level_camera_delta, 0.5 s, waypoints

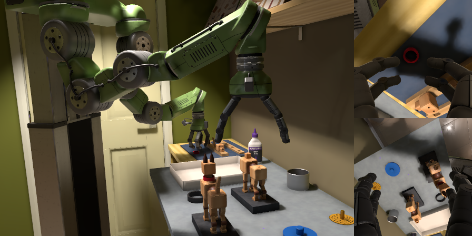R 162 164 732, 0 100 0, -97 0 22, 126, tips 18 -74 147, 18 74 147, -18 74 147, -18 -74 147. L 91 399 1558, 0 100 0, 50 0 86, 42, tips 18 29 131, 18 -29 131, -18 -29 131, -18 29 131. Base. Camera 436, -1 16 99, 100 5 0

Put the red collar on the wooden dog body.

R500500500 L501502498500500500499t500499499i500501500m500501500r500499500 B500500500
